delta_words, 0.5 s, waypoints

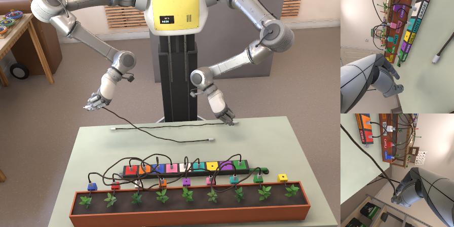R -367 732 925, -84 54 -3, 12 13 -98, 1, tips 16 38 135, 17 61 136, 7 49 67, -12 47 60. L 215 881 966, 65 76 1, -2 0 100, 9, tips 16 -33 134, 17 -68 136, 7 -48 80, -11 -44 71. Base. Camera 995, -4 65 76, 100 6 0

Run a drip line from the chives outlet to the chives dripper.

R left 60 down 87 away 13 tipnear 7 cw 6 tipleft 5 close 1t504526490i505474488r500500500 L left 78 down 13 near 5 tipright 3 open 1t500500500i500500500m500500500r500501500 B500500500
